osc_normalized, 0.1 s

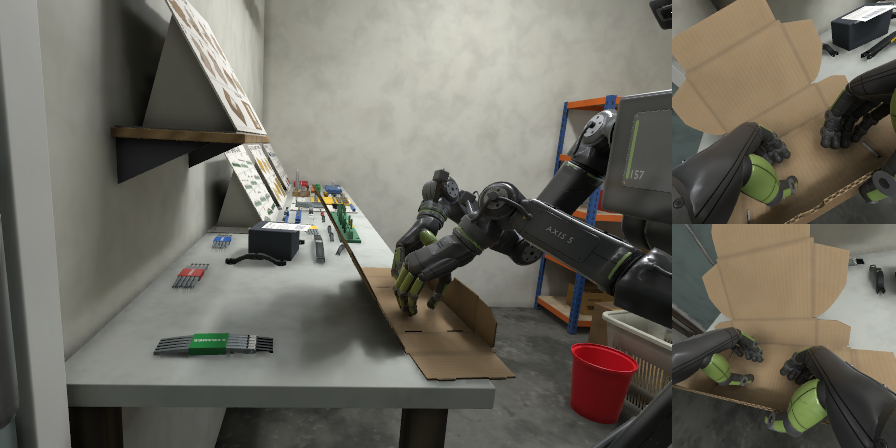R 484 -56 891, -23 69 -68, 95 2 -30, 55, tips 17 12 124, 21 82 126, 4 82 125, -12 81 121, -24 82 109. L 515 24 871, 0 -22 -98, -100 -2 0, 27, tips 15 -26 124, 21 -68 125, 4 -69 126, -12 -70 122, -28 -70 109. Base. Camera 722 729 1144, -7 -98 -19, -100 6 5

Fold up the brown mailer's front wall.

[0.009, 0.000, -0.004, 0.000, 0.000, 0.000, 0.30, -0.002, -0.012, 0.001, 0.000, -0.019, 0.000, 0.000, -0.017, 0.000, 0.001, -0.018, 0.001, 0.004, -0.009, -0.001, 0.034, 0.033, 0.098, -0.021, -0.009, 0.001, -0.59, 0.000, 0.047, -0.002, 0.000, -0.049, -0.002, 0.003, -0.052, -0.009, 0.002, -0.067, -0.018, 0.000, -0.042, -0.003, 0.000, 0.000, 0.000]
